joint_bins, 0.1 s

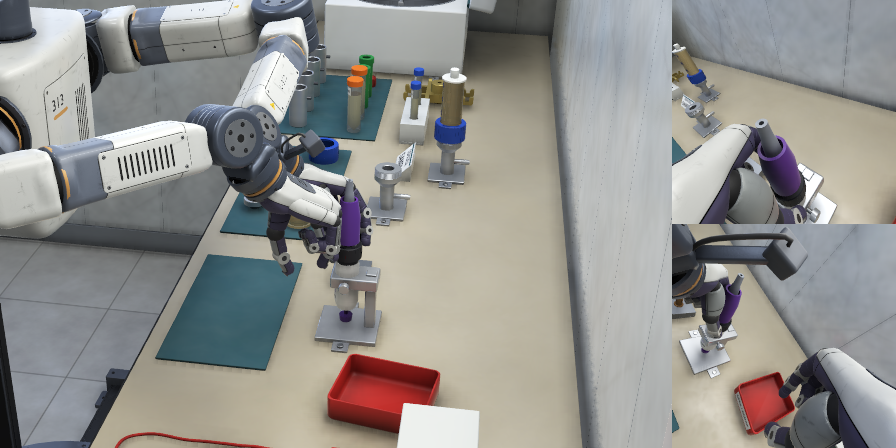R joints 128 63 -119 117 -87 53 -156, 519 -226 214, 1 1 -100, 87 50 1, 17, tips 15 24 124, 15 69 126, 7 43 74, -10 40 66, -21 39 60. L joints 100 5 -101 99 62 -101 157, 548 -46 142, 34 -23 -91, -55 -84 0, 46, tips 15 -16 125, 23 -77 126, 6 -77 125, -10 -40 66, -21 -39 60. Torso joints 595. Camera 712 -1379 897, -12 87 -47, 99 15 2

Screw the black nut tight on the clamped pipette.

128 128 128 128 128 128 128 46 128 128 128 128 128 128 128 128 128 128 128 128 128 128 128 128 128 128 128 128 128 129 104 129 123 128 129 132 128 128 132 128 128 128 128 128 128 128 128
